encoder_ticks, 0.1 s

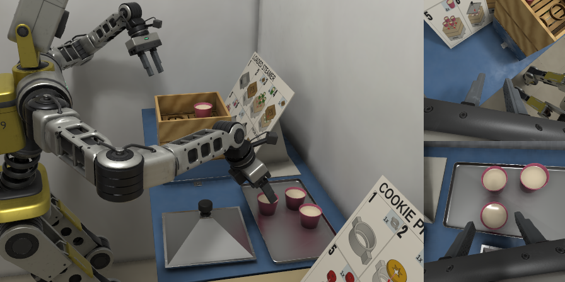R joints 83 74 -88 100 -105 58 24, 521 -379 77, 50 5 -87, 11 -99 0, 71. L joints 69 60 -39 115 -81 95 -9, 418 209 228, 23 -43 -87, -89 -46 -1, 34. Torso joints 386. Base. Camera 41 -1217 703, 34 83 -45, 93 -38 0
2995,2885,1049,3191,858,2713,2323,71,2835,2728,1605,3353,1129,3128,1944,34,386,0,0,2048

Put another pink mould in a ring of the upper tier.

2987,2855,1011,3154,844,2668,2329,71,2831,2730,1605,3355,1128,3125,1943,34,388,0,0,2048
